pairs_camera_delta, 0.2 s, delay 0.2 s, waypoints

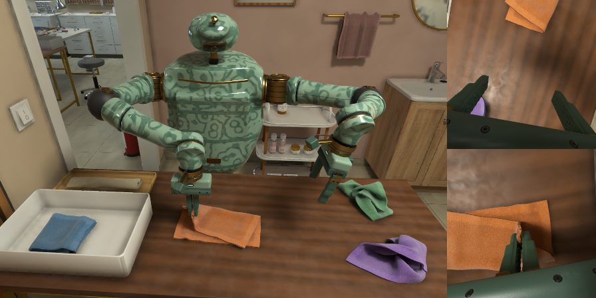R -91 188 877, 0 91 41, -100 -2 5, 5. L 266 103 814, -26 82 51, 5 -52 85, 100. Base. Camera 686, 0 -86 -51

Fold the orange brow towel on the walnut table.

R: position x=+0 y=-45 z=+38 rotation rx=-1.8 ry=-0.1 rz=+0.2 grip=-2 | L: position x=+0 y=-1 z=+0 | base forward=+0 left=+0 turn_left=+0.0
